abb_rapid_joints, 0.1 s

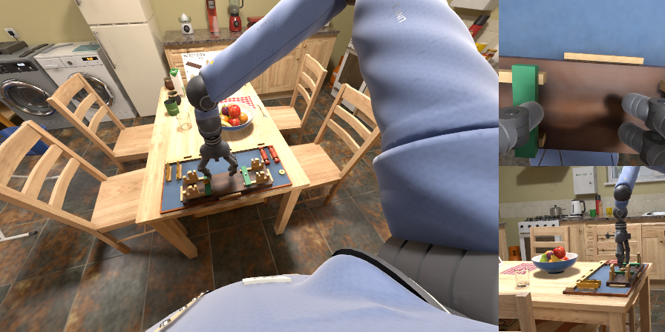R joints 116 18 -123 122 -57 9 -80, 602 -12 103, 0 0 -100, 0 -100 0, 71, tips 0 -47 177, 15 46 178, -15 46 178. Torso joints 609. Base. Camera 131 -24 671, 63 -16 -76, -25 -97 0
MoveAbsJ [116.4,17.5,-123.1,121.8,-56.7,8.9,-80.5], vmax, fine, tool0;
g_MoveTo 71.1;
Set_thumb [0.0,-47.3,176.9];
Set_index [15.2,46.3,178.4];
Set_middle [-15.2,46.2,178.3];
Set_torso [608.8];
Set_base [0.0,0.0,0.0];

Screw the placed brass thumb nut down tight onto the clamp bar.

MoveAbsJ [116.2,13.9,-121.8,120.8,-57.4,9.5,-81.6], vmax, fine, tool0;
g_MoveTo 49.6;
Set_thumb [0.0,-35.3,176.9];
Set_index [15.2,34.3,178.4];
Set_middle [-15.2,34.2,178.3];
